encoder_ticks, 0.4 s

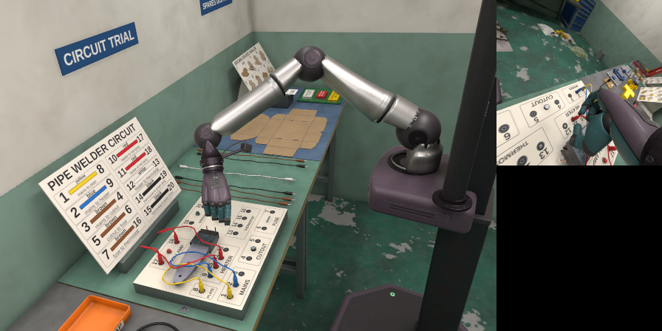R joints -9 61 42 68 2 64 -96, 471 378 916, -2 -1 -100, -63 77 1, 10, tips 17 29 106, 17 65 108, 6 44 75, -10 40 66, -21 39 60. Torso joints 684. Base. Camera -59 1083 1591, 46 -73 -50, -86 -50 -7
1943,2737,2521,2824,2072,2772,959,10,17,29,106,17,65,108,6,44,75,-10,40,66,-21,39,60,684,0,0,2048

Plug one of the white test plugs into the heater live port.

2116,2673,2523,2959,2100,2759,920,10,17,29,106,17,65,108,6,44,75,-10,40,66,-21,39,60,683,0,0,2048
